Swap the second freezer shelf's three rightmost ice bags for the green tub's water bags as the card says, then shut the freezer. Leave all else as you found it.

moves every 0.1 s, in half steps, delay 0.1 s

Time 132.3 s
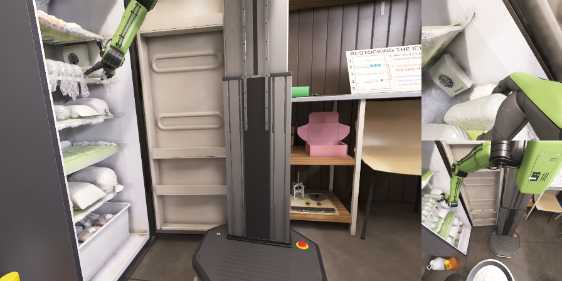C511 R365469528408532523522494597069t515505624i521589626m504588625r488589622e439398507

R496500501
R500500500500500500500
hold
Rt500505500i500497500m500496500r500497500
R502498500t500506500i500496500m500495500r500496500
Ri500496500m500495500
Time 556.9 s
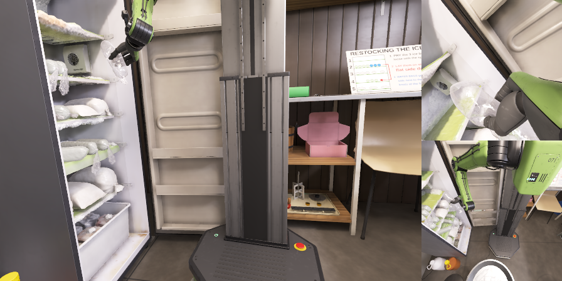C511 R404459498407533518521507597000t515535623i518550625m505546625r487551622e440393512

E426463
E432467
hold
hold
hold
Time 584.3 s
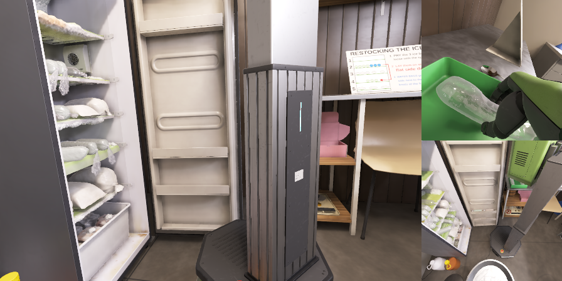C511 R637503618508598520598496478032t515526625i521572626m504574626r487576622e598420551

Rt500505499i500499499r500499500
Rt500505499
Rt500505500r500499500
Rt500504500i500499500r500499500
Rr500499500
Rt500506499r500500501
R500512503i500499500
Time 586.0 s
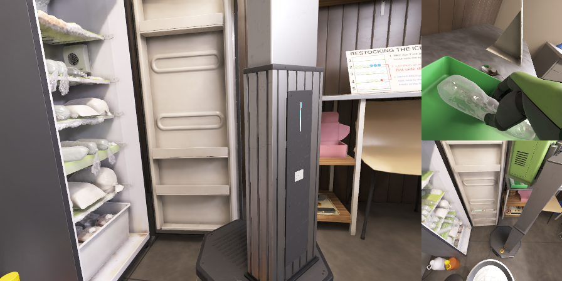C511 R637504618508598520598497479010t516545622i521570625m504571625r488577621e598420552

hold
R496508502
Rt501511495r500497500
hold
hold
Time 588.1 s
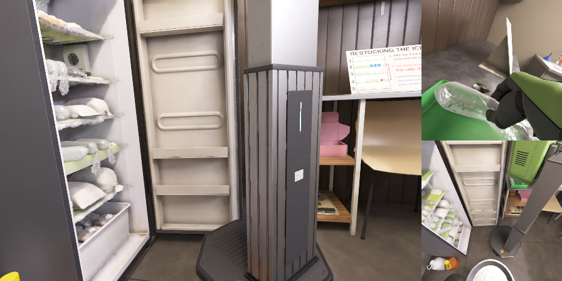C511 R636484618523595519595482476005t517548621i521567625m504568624r488573621e609419545

R492418472517500480500r500498500
R490416471517498480500i500492498m500497500
R490420474515498481500
R492430478514500486500t501512494r500497500
R495458488509500492500i500492498m500497499
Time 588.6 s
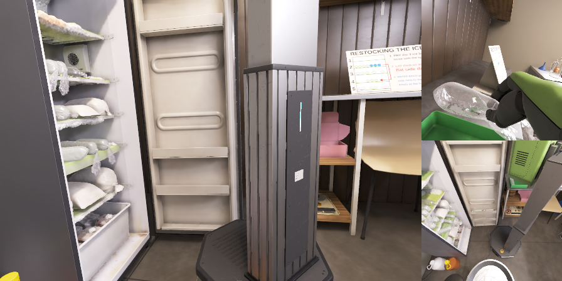C511 R635464612537587533592470474003t517548622i521567624m504567624r488573622e623413538

R497484495503500497500
Rr500497499
Rr500497499
hold
R501496498
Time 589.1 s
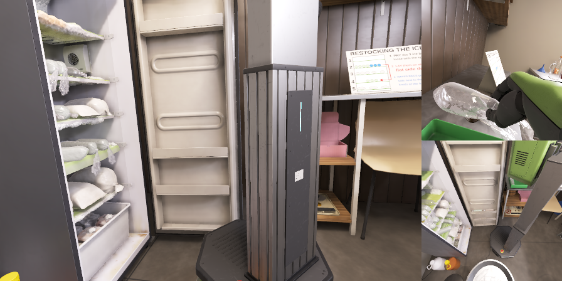C511 R635462612539586534591469474002t517549621i521566624m504567624r488571621e624412538

hold
hold
hold
hold
hold
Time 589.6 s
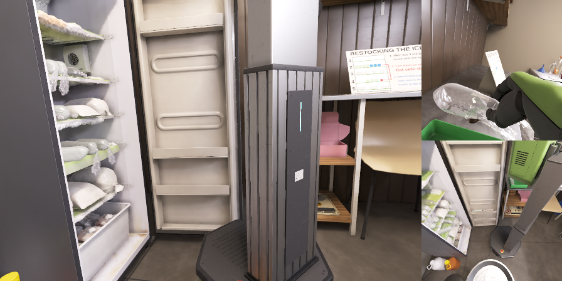C511 R635462612539586534591469474002t517549621i521566624m504567624r488571621e624412538

hold
hold
R493492484484488494500
R487486471468476489500
R484482463459468487500
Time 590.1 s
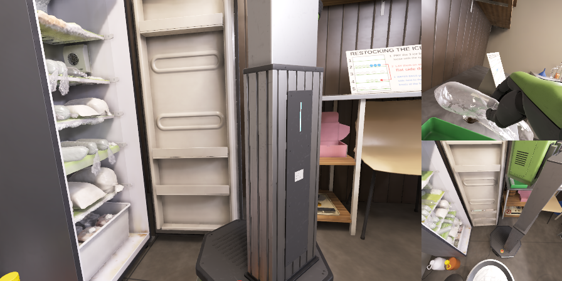C511 R634461609540588527592463485002t517549621i521566624m504567624r488571621e626411537

R481482461455468486500
R480484458453466485500
R479488459453466487500
R480494458453466487500
R479498457452466489500
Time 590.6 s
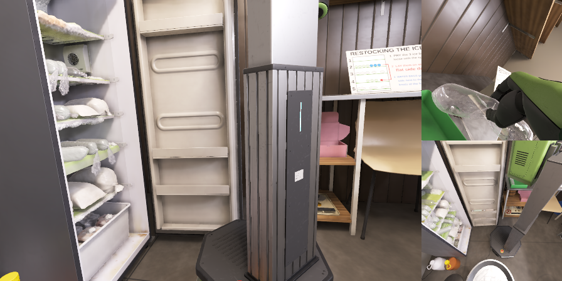C511 R630458597547588504584454529002t517549621i521566624m504567624r488571621e631406533

R477502455452466489500
R476504454452466492500
R472510449451466493500
R469516443451468496500
R467524436452468499500
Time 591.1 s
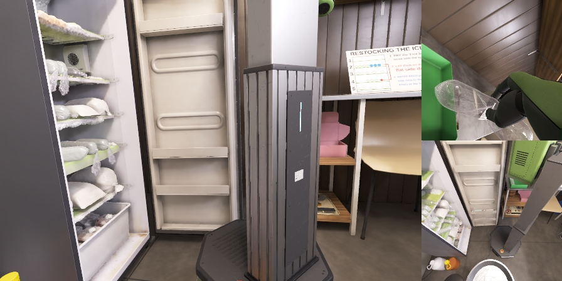C511 R623461582556580481563473573002t518549621i521566624m504567624r488571621e634405528

R465530429452468502500
R460536423451468506500
R457540417451470509500
R454544415454470511500
R453546412454472514500
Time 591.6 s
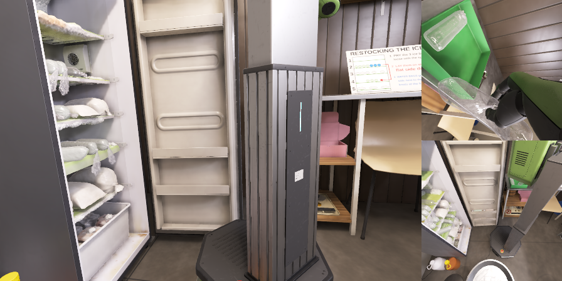C511 R615470563560573466542508590002t518549621i521566624m504567624r488571621e634411517

R453548412458476517500
R452548414462478518500
R452546414463478519500
R453546412465478520500
R453546409467480522500
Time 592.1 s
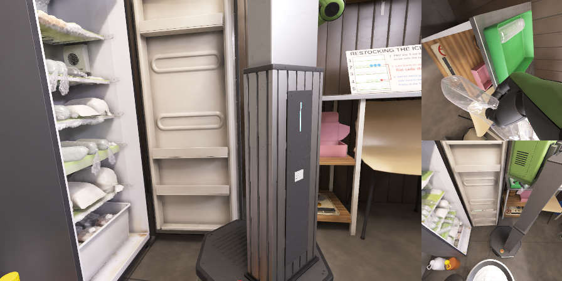C511 R603483538558567453515547587002t519550621i521566624m504567624r488571621e630420498

R452546411469482521500
R452544411471482523500
R452544411474484522500
R453544409474484522500
R452544411474484522500
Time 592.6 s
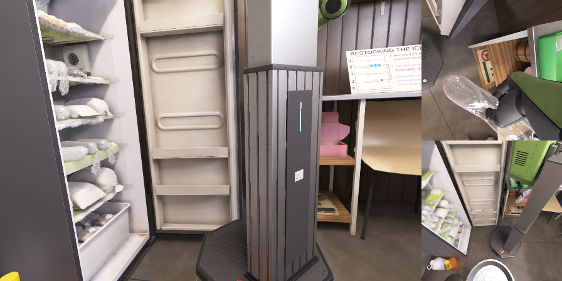C511 R592493517554565446494567574002t519550621i521566625m504567624r488571621e621425478

R452542411477486522500
R450540410479486522500
R451540408481486523500
R453538409482488522500
R455534416483488520500
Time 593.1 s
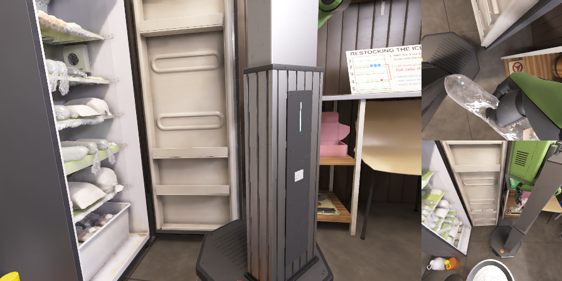C511 R580505491548563440469577556001t519550621i521567625m504567624r488571621e609425459

R461528431488490518500
R475518458
R490506484
R497500497499500502500
hold
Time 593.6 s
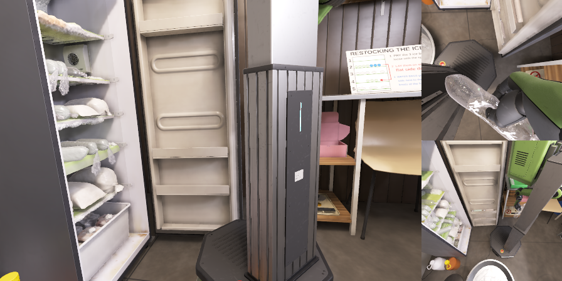C511 R576509484547564439462577551001t519550621i521567625m504567624r488571621e603424452

hold
hold
hold
hold
hold
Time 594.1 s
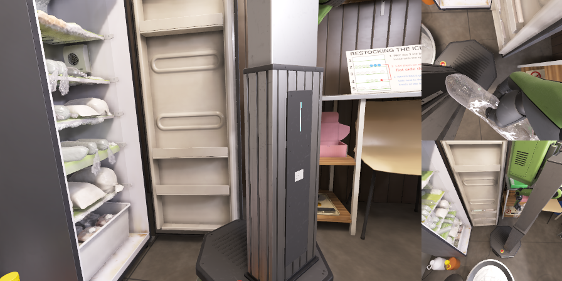C511 R576509484547564439462577551001t519551620i521567625m504567624r488571621e603424452

R499498502
B500500502
B500500507
B500500513
B501500519
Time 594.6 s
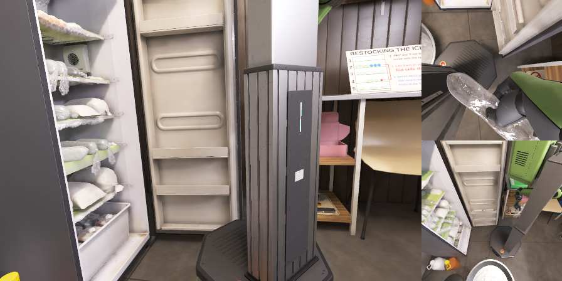C511 R575509484548564439461577551001t519551620i520567625m504567624r488571621e603424453

B501500524
B501500530
B500500535
B501500540
B501500545
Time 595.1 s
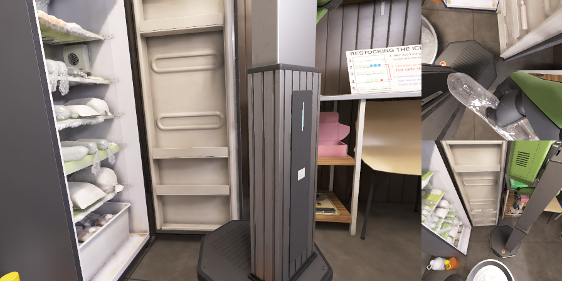C511 R572509488554564445456577546001t519551620i520567625m504567624r488571621e603424460

B501500549
R498498501 B501500554
B502500558
B502500562
B502500567
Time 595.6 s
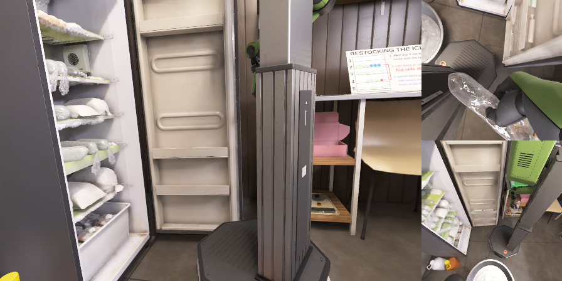C511 R565509493564564457448577537001t519551620i520567625m504567624r488571621e601424472

B502500571
B502500574
B501500576
B502500579
B502500582
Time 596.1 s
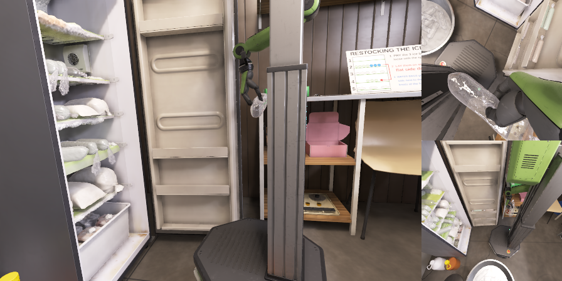C511 R554509498573564475440577521001t519551620i520567625m504567624r488571621e595424487

B502500585
R498498500500498500500 B502500586
B502500588
B502500589
B502500591
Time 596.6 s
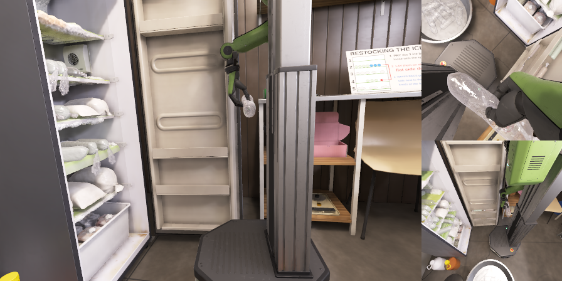C511 R541508500577564500436577501001t519551620i520567625m504567624r488571621e583424502

B503500591
B503500591
B502500591
B502500591
B502500591
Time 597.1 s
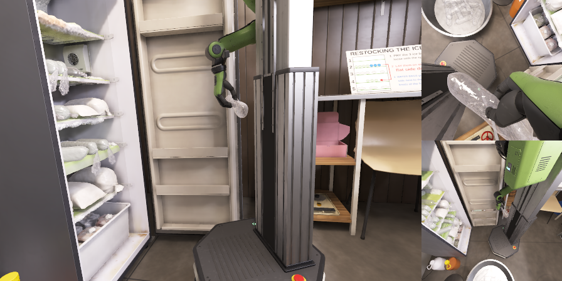C511 R525508497572564527440577479001t519551620i520567625m504567624r488571621e566424513

B503500590
B502500587
B502500586
B502500584
B502500581
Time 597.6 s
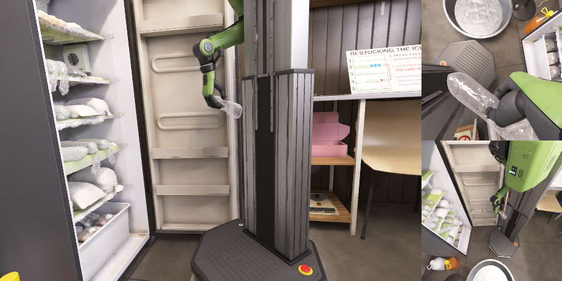C511 R515508491562564546448577463001t519551620i520567625m504567624r488571621e547424518

B502500578
B502500575
B502500572
B502500568
B502500565
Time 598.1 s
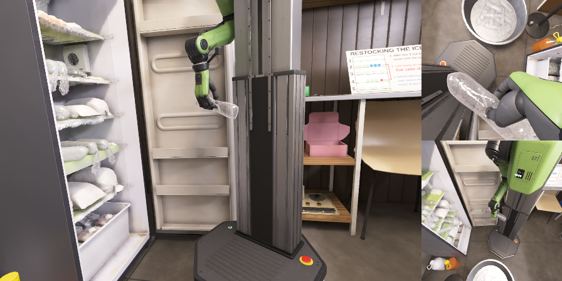C511 R507508482548564561460577451001t519551620i520567625m504567624r488571621e531424517

B502500560
B501500556
B501500552
B501500547
B502500542
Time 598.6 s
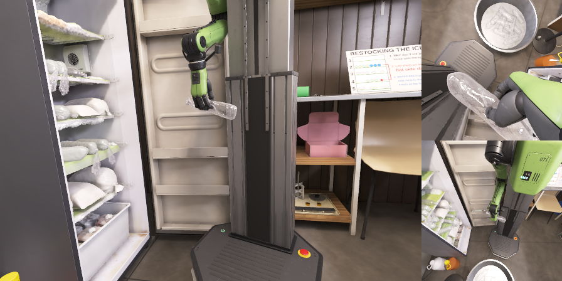C511 R502508475535564569471577444001t519551620i520567625m504567624r488571621e519424514

B501500537
B501500532
B501500526
B501500521
R502498499500502500500 B500500516
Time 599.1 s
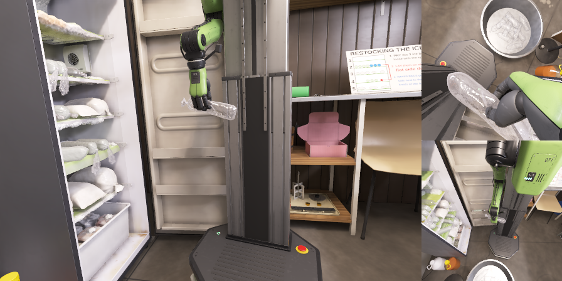C511 R500508470527564572477577441001t519551620i520567625m504567624r488571621e513424511

B500500511
hold
hold
hold
R482490510502482499500 B500500500
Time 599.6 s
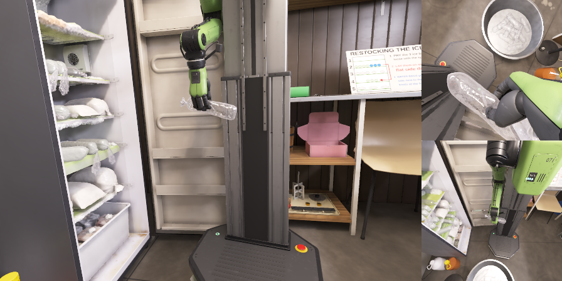C511 R500508469526564573478577441001t519551620i520567625m504567624r488571621e512424510

R462480520504466499500
R448474527506454498500t498509496
R446472527507450496500
R444470528509448495500
R444470530511450495500
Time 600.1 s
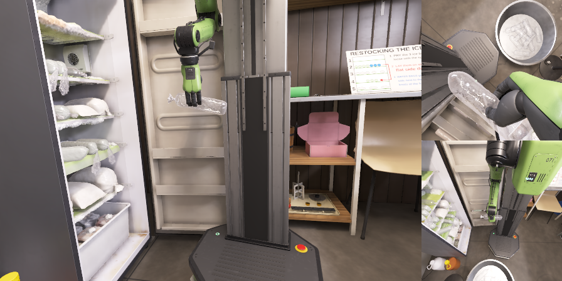C511 R485502477494559581506581442001t519551621i520567625m504567624r488571621e503423514

R444470530513450494500t498510495m500497499
R444470530515450493500
R444470530517450493500
R445472532517452493500
R444470530518452492500
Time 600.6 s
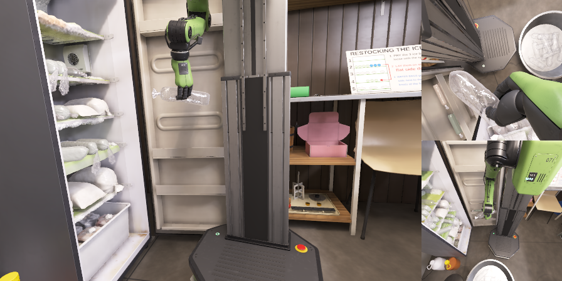C511 R471495484464550579531586459001t519552620i520568625m504567624r488571621e492420518

R444470530520452492500i500490497
R444470530522454491500
R445470532524456490500
R446468529526456488500
R446468529527456487500m500496499
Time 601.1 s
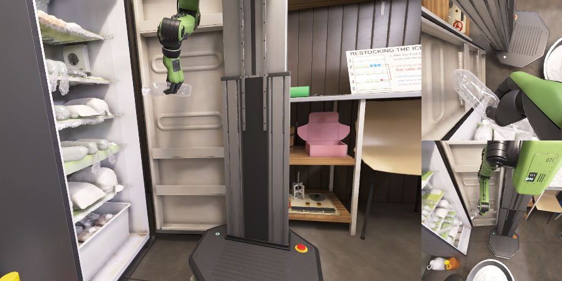C511 R456487491438540567549587493000t520553620i520568625m504568624r488571621e481415521

R446468529529458487500t498508496
R446468529531460486500
R446468527531460486500
R446466527533462485500
R446466527535464485500
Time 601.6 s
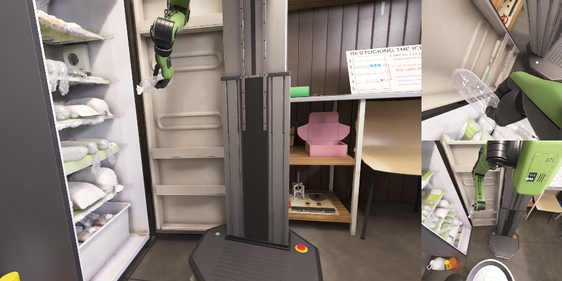C511 R439478498419532549554574540000t520553620i520568625m504568624r488571621e469409522

R446466527535466485500
R448466527535466485500
R448466527536468482500
R447464525540470481500
R448464522541472483500
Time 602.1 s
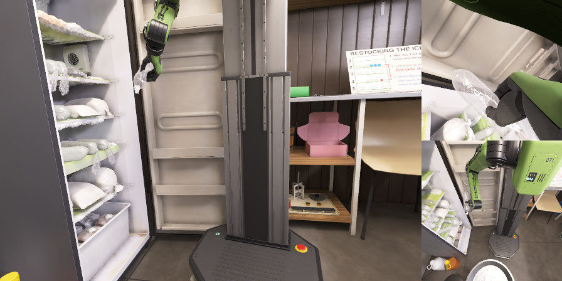C511 R425469504412531535546547575000t520553620i520568625m504567624r488571621e458402522

R449464524541474483500
R449464524540474481500
R448464522542476481500
R448464522543478482500
R452464521541482483500
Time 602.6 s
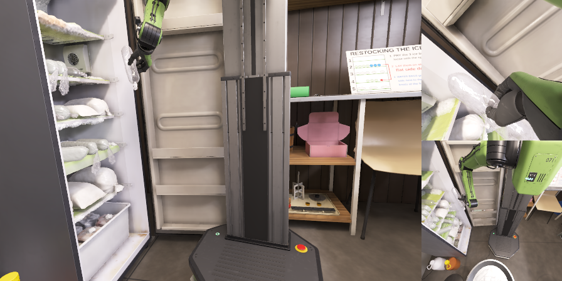C511 R411461510410534527532508594001t519552620i520568625m504567624r488571621e448394520

R460470519535484485500i501490498
R476480510522492491500
R492490502
R502496499502500499500t499510495
hold
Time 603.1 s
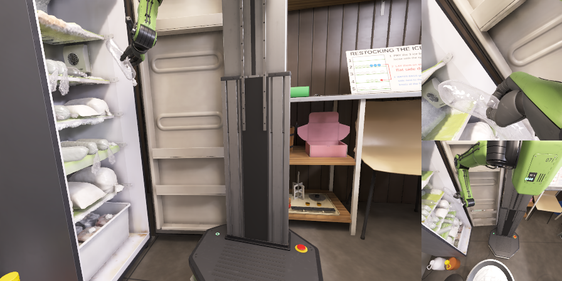C511 R407458512411536527527494596001t518551621i520566625m504567624r488571621e444391519

hold
hold
hold
hold
hold
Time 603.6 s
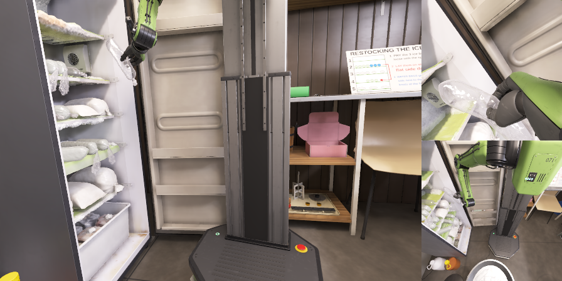C511 R407458512411536527527494596001t517551621i520566625m504567624r488571621e444391519

hold
R470500511503494503500
R436502522504488505500
R417504528506486505500
R417506528506490505500
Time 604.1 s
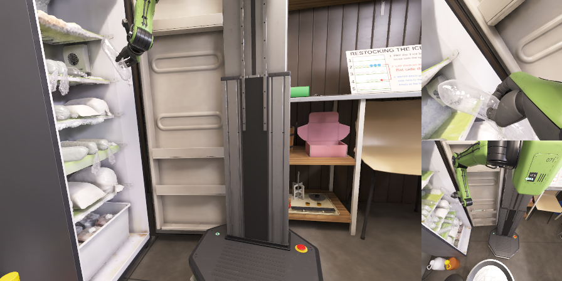C511 R396459515408533522521492598000t517551621i521566625m504567624r488571621e440388517

R422504526503492503500
R430500524503492503500
R435498520503490501500
R435498520502490499500
R433500519500492500500
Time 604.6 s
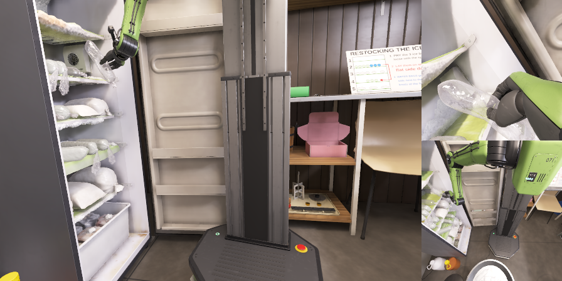C511 R375459521406531514512490599000t517551621i521566625m504567624r488571621e434385513

R433500521500494500500
R438500517i500491497
R444500515
R450502514501502497500
R454504512t501511495
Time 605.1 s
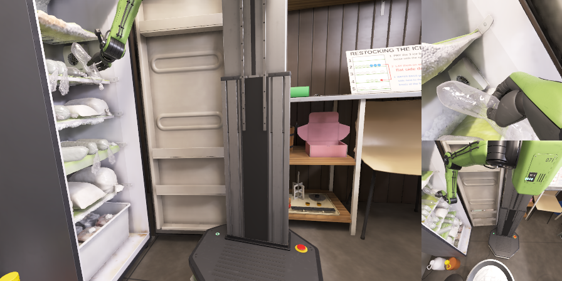C511 R360460525406531513510490599001t516551621i521566625m504567624r488571621e432387510

R457504511499504498500
R455504510499504498500
R455504510499504498500
R454502508499504498500
R462504506497506499500
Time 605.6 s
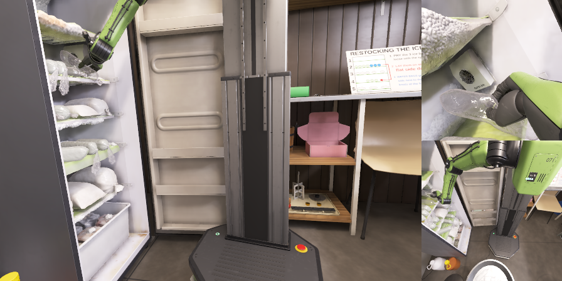C511 R349462528408534516514490599000t518551621i520567625m504566624r488570620e432394506

R467502502497506499500
R473504500497504499500
R475502495497504497500
R481502491
R483500486497502499500
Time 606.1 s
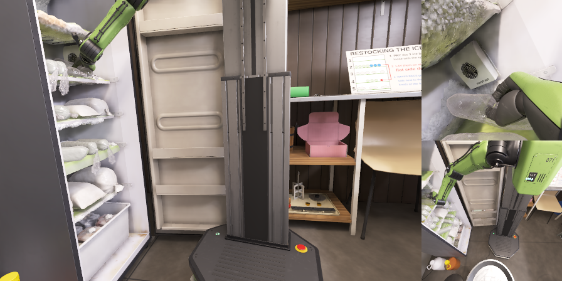C511 R341464527409538519518492598001t517551621i520566625m504566624r488571621e431400501

R488498483
R493496479500502500500
R495496478m500497500
R495496478
hold
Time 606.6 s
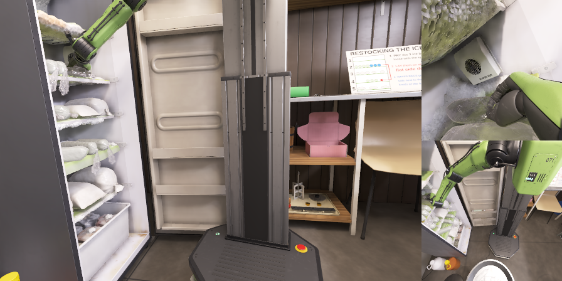C511 R339464523410539520519492598001t516550621i520566624m504567624r488571621e430401498

R500496494499500503500
Rm500496499
hold
R502498499
hold
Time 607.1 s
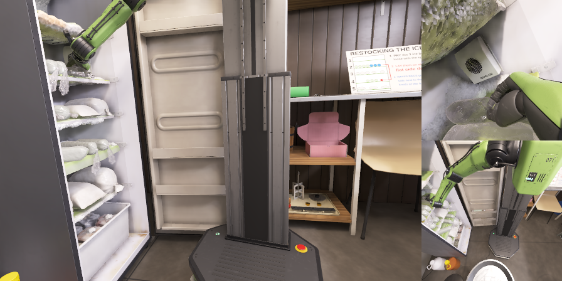C511 R339463522410539520519493598002t515549622i521566625m504567624r488571621e430401498

hold
hold
hold
hold
hold
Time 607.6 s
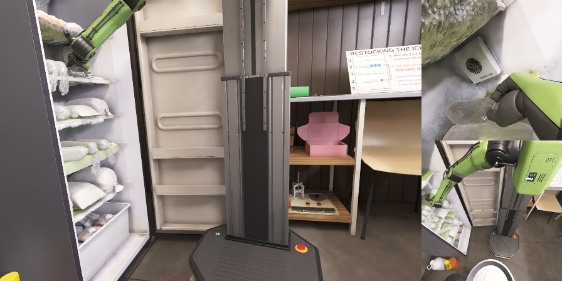C511 R339464522410539520519493598002t515549622i521567625m504566624r488571621e430401498

hold
hold
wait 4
Rt501505498i500499500m500502501r500503501
Rt499490502i500509501m500507501r500509501
Ri499509501m500509502r501509501
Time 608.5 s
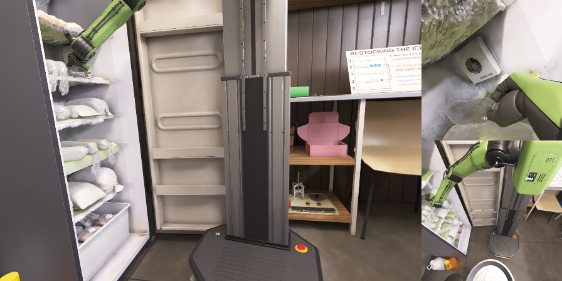C511 R339464522410539520519493598006t515548622i521569625m504568625r488573622e430401498

Rt499491501i500509501m500509502r500509501
Rt499494500i500509500m500508501r500509500
Rt499496500i500509500m500507500r500509500
Ri500509500m500507500r500509500
R500500500i500509499m500507499r500509499
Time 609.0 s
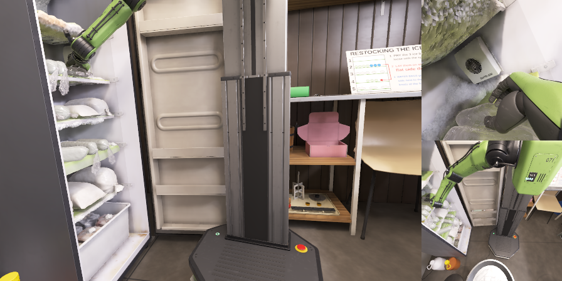C511 R339463522410538520519493598034t514535624i520586626m504584627r488590623e430401498

Ri500509499m500507499
Ri500507499m500507499
Rm500507499
Ri500502500m500506499
hold
